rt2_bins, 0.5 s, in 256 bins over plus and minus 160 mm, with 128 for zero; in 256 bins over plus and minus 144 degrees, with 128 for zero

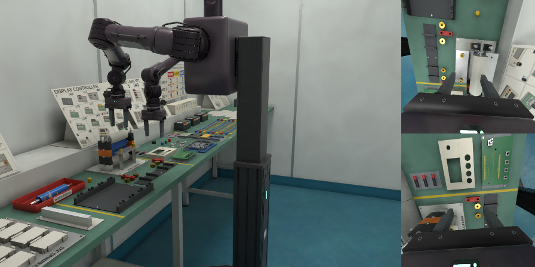R 414 -158 137, 0 0 -100, -100 0 0, 70. L 503 -2 210, 1 0 -100, 100 0 1, 59. Base. Camera -420 1302 525, 37 -90 -22, -93 -38 -1

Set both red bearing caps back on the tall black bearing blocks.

0 114 136 77 128 128 128 93 66 178 89 128 128 128 94 128 128 128
